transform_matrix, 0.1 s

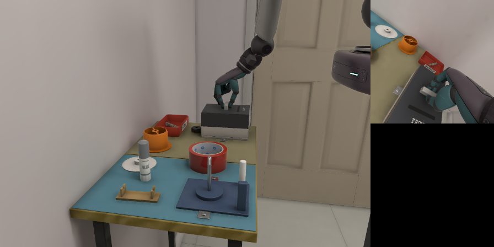R 434 -242 112, 1 0 -100, 98 -19 1, 8, tips 15 32 124, 24 54 126, 7 55 125, -10 43 56, -22 42 50. Camera 484 794 387, 9 -94 -32, -100 -9 -2
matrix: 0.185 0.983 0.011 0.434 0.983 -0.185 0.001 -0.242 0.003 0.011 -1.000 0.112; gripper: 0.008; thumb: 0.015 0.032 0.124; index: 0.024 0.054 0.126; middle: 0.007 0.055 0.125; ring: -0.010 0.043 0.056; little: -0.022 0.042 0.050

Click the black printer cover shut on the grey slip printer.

matrix: 0.185 0.983 0.011 0.433 0.983 -0.185 0.001 -0.242 0.003 0.011 -1.000 0.116; gripper: 0.006; thumb: 0.015 0.030 0.124; index: 0.024 0.055 0.126; middle: 0.007 0.056 0.125; little: -0.021 0.041 0.051
